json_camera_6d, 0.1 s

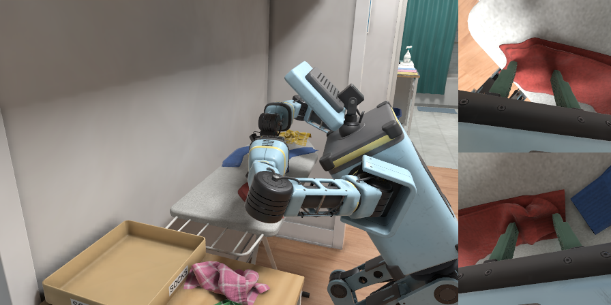R 157 82 1487, 1 95 32, 55 -27 79, 56. L 135 179 1219, 0 94 34, -38 -31 87, 55. Base. Camera 1466, -1 -95 -33
{"right": {"position": [0.157, 0.082, 1.487], "rotation": [-0.835, -0.168, 0.524, 0.550, -0.271, 0.790], "gripper": 0.056}, "left": {"position": [0.135, 0.179, 1.219], "rotation": [-0.925, 0.129, -0.356, -0.379, -0.309, 0.872], "gripper": 0.055}, "base": [0.000, 0.000, 0.000]}

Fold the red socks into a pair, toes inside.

{"right": {"position": [0.157, 0.066, 1.484], "rotation": [-0.831, -0.164, 0.531, 0.556, -0.271, 0.786], "gripper": 0.056}, "left": {"position": [0.135, 0.172, 1.217], "rotation": [-0.925, 0.125, -0.358, -0.379, -0.305, 0.874], "gripper": 0.055}, "base": [0.000, 0.000, 0.000]}
